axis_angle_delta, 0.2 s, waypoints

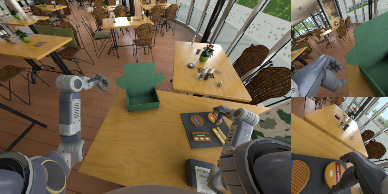R 399 -512 40, 0 0 -100, 89 -45 0, 96, tips 15 -12 123, 21 105 125, 4 106 125, -12 106 122, -28 105 102. L 553 221 209, 16 -27 -95, -99 -7 -15, 28, tips 15 -25 124, 21 -68 125, 4 -69 125, -13 -69 121, -28 -71 109. Base. Head -3 52. Camera 108 -4 657, 62 -3 -78, -5 -100 0

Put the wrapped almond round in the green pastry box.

right position: -0.1 0.1 -1.6; rotation: -0.81 0.56 -0.19 0.1; thumb: 0.0 0.0 0.0; index: 0.0 0.1 0.0; middle: 0.0 0.0 0.0; ring: 0.0 0.0 0.0; little: 0.0 0.0 0.0
left position: 0.0 0.0 0.0; gripper: 2.8; thumb: 0.0 -0.1 0.0; index: 0.0 0.0 0.0; middle: 0.0 0.0 0.0; little: 0.0 0.0 0.0
head: 0.1 0.0
